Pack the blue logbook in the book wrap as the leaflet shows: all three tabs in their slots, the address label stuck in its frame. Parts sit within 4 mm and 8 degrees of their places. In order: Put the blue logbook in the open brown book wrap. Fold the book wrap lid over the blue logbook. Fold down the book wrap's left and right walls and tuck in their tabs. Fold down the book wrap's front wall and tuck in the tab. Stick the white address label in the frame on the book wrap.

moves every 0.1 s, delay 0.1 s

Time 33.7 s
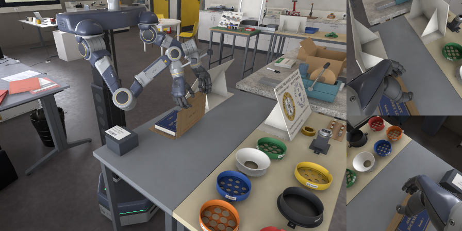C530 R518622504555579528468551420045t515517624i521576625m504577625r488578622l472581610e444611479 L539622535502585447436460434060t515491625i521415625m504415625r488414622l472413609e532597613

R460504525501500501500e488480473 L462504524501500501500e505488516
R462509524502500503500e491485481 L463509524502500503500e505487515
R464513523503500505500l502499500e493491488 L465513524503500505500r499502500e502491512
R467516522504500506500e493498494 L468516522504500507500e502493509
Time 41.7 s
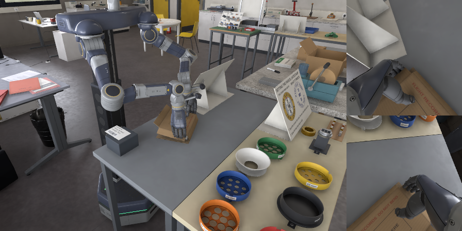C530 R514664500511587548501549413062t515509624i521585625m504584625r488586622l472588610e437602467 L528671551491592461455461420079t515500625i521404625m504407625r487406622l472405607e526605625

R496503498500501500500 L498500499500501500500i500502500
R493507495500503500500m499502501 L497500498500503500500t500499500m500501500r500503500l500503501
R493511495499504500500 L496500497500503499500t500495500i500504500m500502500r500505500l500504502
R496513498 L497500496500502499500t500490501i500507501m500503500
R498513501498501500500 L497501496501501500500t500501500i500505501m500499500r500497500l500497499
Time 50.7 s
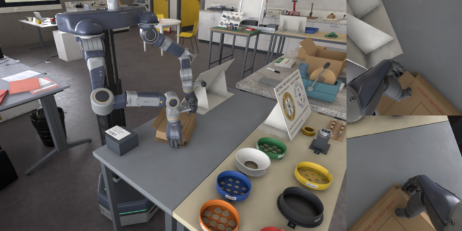C530 R510672491515581557498558419058t515508624i521577625m504585625r488586622l472588610e426607465 L528665549484587453452452427059t515489624i521415626m504416625r487414622l473416611e526603629

Ri500506500 L495485487i501500500e506497485
R499500500i500505500 L493494482t500499500e505500480
Ri500505500 L494502484e503502483
Ri500505500 L496508490
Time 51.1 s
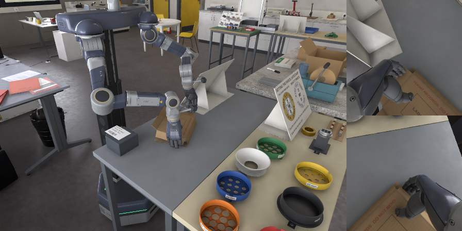C530 R510672491515581557498558419061t515508624i521582625m504585625r488586622l472588610e426607465 L526660544483587454452452427062t515492624i521414626m504415625r487414622l473416611e527603624

L498506496
Ri500506500
hold
Ri500506500
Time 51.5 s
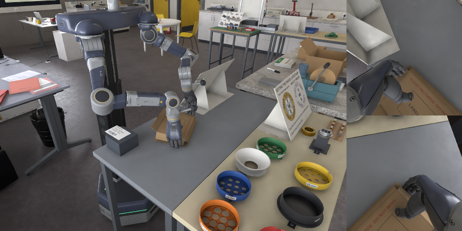C530 R510672491515581557498558419061t515508624i521583626m504585625r488586622l472588610e426607465 L526662541483587454452452427062t515492624i521414626m504415625r487414622l473416611e527604621

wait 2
R499498503497499501500i500507499 L498502506500499500500m500499500
R500497506494498501500 L498505511499498500500
R501497508495498500500i501500500 L499507509499498500500
R501498508i500496500 L499508505
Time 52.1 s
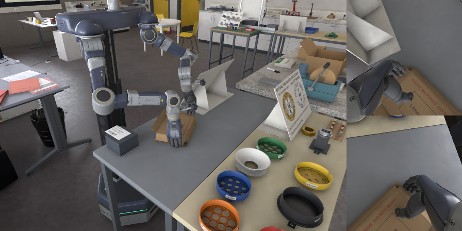C530 R510671492513584553499554416065t515508624i521590625m504586625r488586622l472588610e429606465 L525664544484587453453451426061t515492624i522416626m504416625r487414622l473416611e526605624

R501499508i500495501 L499508502i499498500m500497500
R501499507i500494501m499497501 L499508500
R501500506i500493501 L499509498
R501500506502500500500i500491500m500496500 L498509497i499496500m500498501
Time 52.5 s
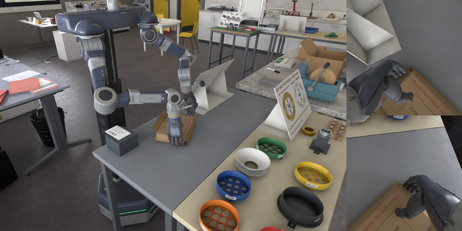C530 R510671494513585552499552415066t515509624i521590625m504588626r488586622l472588610e430606466 L525666544485587453453452426061t515492624i521418625m504414625r487414622l473416611e525606624

R501502504505499500500i500491500 L498509497i500494500m500500501
R500503502507499499500i500491500 L497508495i500494500m500501500
R500502501505499499500i500492500m500498500 L497506494i500498500m500501500
L497505493i500501500e501500495
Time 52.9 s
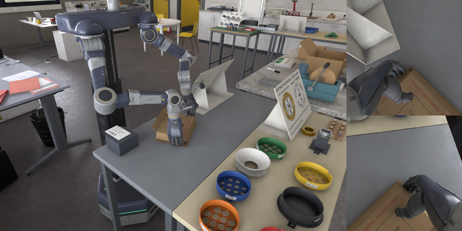C530 R510671494513582556499557418062t515509624i521586625m504584625r488586622l472588610e428607466 L525669543485587454454452425064t515492624i521412625m504414625r487414622l473416611e525607623

L497505493498500501500i500502500
L497503493497500501500i500503500m500501501
Rm500501500 L497502495i501503500
Ri501495501 Lm500502501
